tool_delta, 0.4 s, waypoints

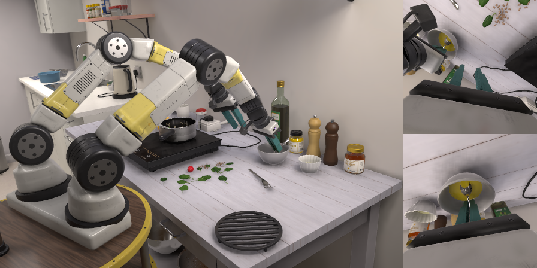R 271 525 1337, 45 84 30, -55 0 84, 6. L 126 438 1396, 46 86 21, -74 24 63, 32. Camera 577, -2 32 95, 100 6 0

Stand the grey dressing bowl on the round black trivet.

R500500500500500500515 L500500500
